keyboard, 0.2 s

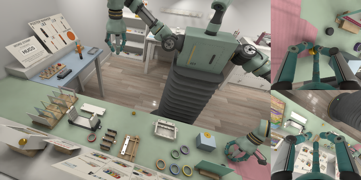R -75 302 617, 0 100 0, 96 0 -28, 26, tips 0 -21 147, 18 10 146, -18 10 146. L 569 714 259, -32 93 -19, -80 -37 -47, 14, tips 0 5 144, 17 -8 146, -19 -10 146. Base. Camera 742, 4 68 73, 100 -6 0

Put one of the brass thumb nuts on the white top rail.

L> d1 r8 w5 k1 e4 j4 x14 index 0 -1 0
